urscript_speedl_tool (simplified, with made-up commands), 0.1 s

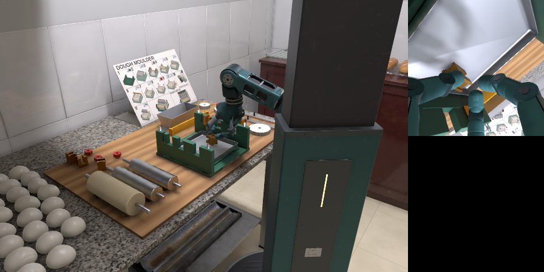R 27 536 1127, -50 80 35, -75 -59 30, 16, tips 0 -25 152, 11 6 152, -11 6 152. Base. Camera 644, -1 44 90, 100 1 0

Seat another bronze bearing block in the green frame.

speedl(in_tool([-0.037, 0.005, 0.023, 0.16, -0.46, 1.16]), a=5)
rq_move(226)
set_thumb([0.000, 0.000, 0.000])
set_index([0.000, 0.000, 0.000])
set_middle([0.000, 0.000, 0.000])
set_base([0.000, 0.000, 0.00])
